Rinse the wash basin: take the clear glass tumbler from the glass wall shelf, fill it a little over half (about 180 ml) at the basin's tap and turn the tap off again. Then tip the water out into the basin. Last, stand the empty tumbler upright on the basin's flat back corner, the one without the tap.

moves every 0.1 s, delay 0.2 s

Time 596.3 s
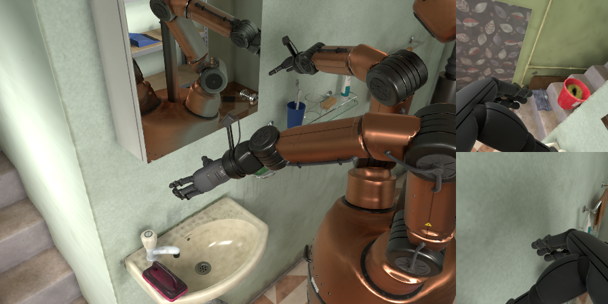C535 R539628561430557543555503584081t513490603i518589604m503590605r489590602e588587450 L476638432449548571566470568081t513510603i518411604m503411605r489410602e579582380

hold
R505500504500501500500
R512499511501502500500
R520499520501504501500
R528499528502506501500
R533499532502507501500
R535499533502507501500
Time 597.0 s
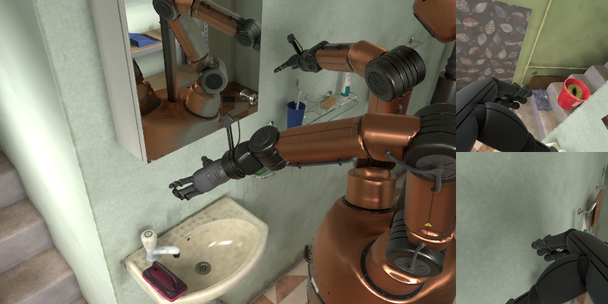C535 R546628567432556547558503581081t513490603i518589604m503590605r489590602e588586453 L476638432449548571566470568081t513510603i518411604m503411605r489410602e579582380

R537499533502506501500
R539499531502505500500
R540499529502504500500
R540499528502503501500
R541498526502502501500
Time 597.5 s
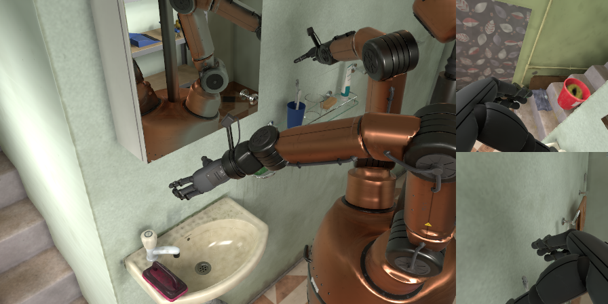C535 R566627585437554556567501574081t513490603i518589604m503590605r489590602e589581467 L476638432449548571566470568081t513510603i518411604m503411605r489410602e579582380

R543498524501501501500
R543499523501501501500
R541499522501501501500 L501499500
R534499518501500501500
R525500513
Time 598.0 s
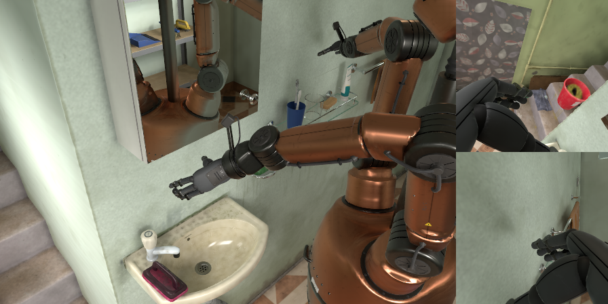C535 R590626599438551559569500573081t513490603i518589604m503590605r489590602e605578481 L476638432449548571566470568081t513510603i518411604m503411605r489410602e579582380

R516500507
hold
R501499500
hold
hold
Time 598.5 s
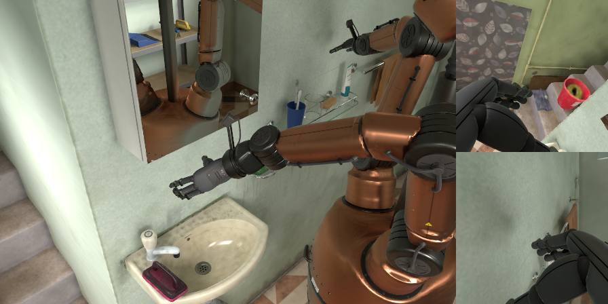C535 R599626604437550559569500573081t513490603i518589604m503590605r489590602e616579486 L476638432449548571566470568081t513510603i518411604m503411605r489410602e579582380

R500501500 L500501500
R500505500e497505500 L500505500e500505500
R500510500e498510500 L500510500e500511500
R500515500e500516499 L500515500e501516500
R500518500e500519499 L500518500e501519500
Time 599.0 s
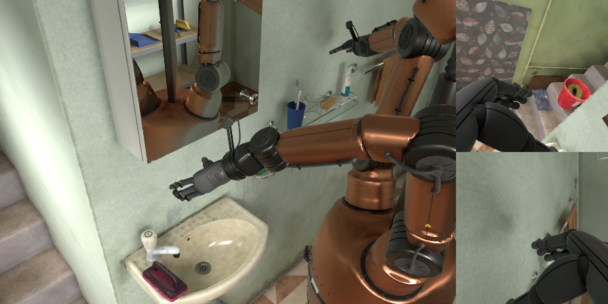C535 R599628604437550559569500573081t513490603i518589604m503590605r489590602e615579487 L476639432449548571566470568081t513510603i518411604m503411605r489410602e579583380

R500522500e499521500 L501522500e499521500
R500526500e499520502 L500526499e498521500
R500524500e499520501 L500524500e499520501
R500521500e499520500 L500522501e499520500
R501519500e500520499 L501519500e500520500
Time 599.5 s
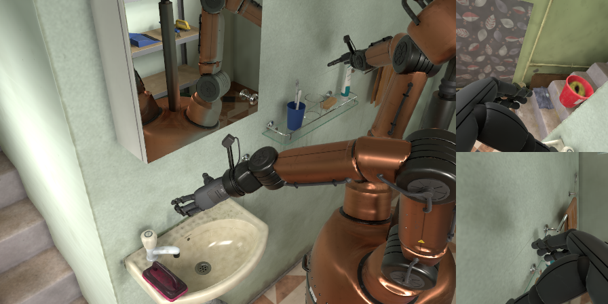C535 R599640604437550559569500573081t513490603i518589604m503590605r489590602e615590487 L476652432449548571566470569081t513510603i518411604m503411605r489410602e579594380

R500519500e501520499 L500519499e500520500
R500520500e500520500 L500520500e500520500
R500520500e500520499 L500520500e500520500
R500520500e500520499 L500520501e500520500
R500520500e500520500 L500521500e500520500
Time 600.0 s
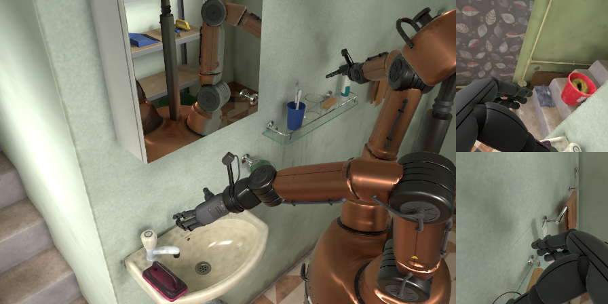C535 R599652604437550559569500573081t513490603i518589604m503590605r489590602e615601487 L476663432449548571566470568081t513510603i518411604m503411605r489410602e579605380

R500520500e500520500 L501520499e500520500
R500520500e500520500 L501519500e500520500
R501519500e500520499 L500518500e500520500
R501519500e500520499 L500519500e500520500
R500518500e500520499 L500519500e500520500
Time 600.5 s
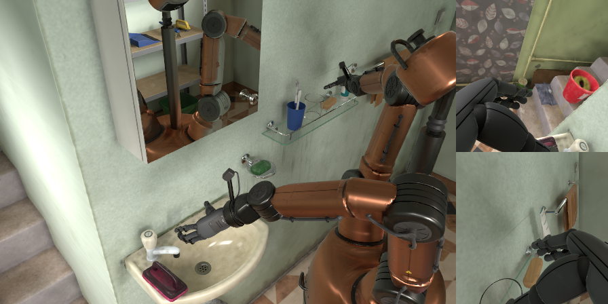C535 R599662604437550559569500573081t513490603i518589604m503590605r489590602e615612487 L476673432449548571566470568081t513510603i518411604m503411605r489410602e579616380

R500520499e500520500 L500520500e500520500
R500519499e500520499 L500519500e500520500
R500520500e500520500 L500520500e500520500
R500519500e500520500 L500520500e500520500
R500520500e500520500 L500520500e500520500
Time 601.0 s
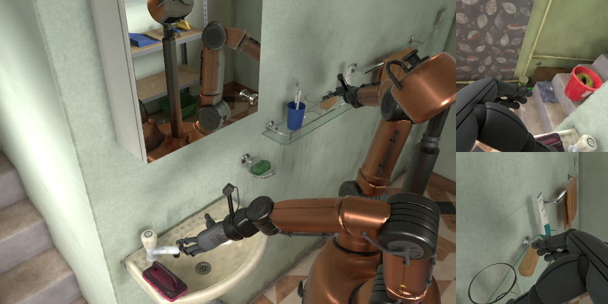C535 R599673604437550559569500573081t513490603i518589604m503590605r489590602e615623487 L476684432449548571566470568081t513510603i518411604m503411605r489410602e579627380

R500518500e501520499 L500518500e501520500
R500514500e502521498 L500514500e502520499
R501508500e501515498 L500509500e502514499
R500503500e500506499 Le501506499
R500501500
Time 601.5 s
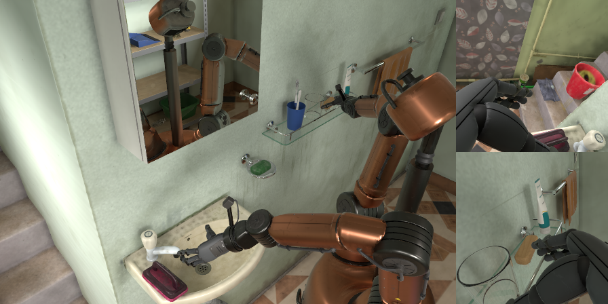C535 R599683604437550559569500573081t513490603i518589604m503590605r489590602e615635487 L476695432449548571566470568081t513510603i518411604m503411605r489410602e579638380

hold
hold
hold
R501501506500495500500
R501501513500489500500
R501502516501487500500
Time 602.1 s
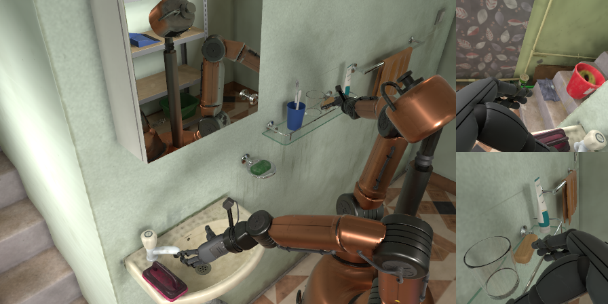C535 R599684604437550559569500573081t513490603i518589604m503590605r489590602e615636486 L476695432449548571566470568081t513510603i518411604m503411605r489410602e579640380

R502503516501487500500
R500502516500486500500
R500503519500485500500 L500500499
R501504521500483500500
R500505522500482500500
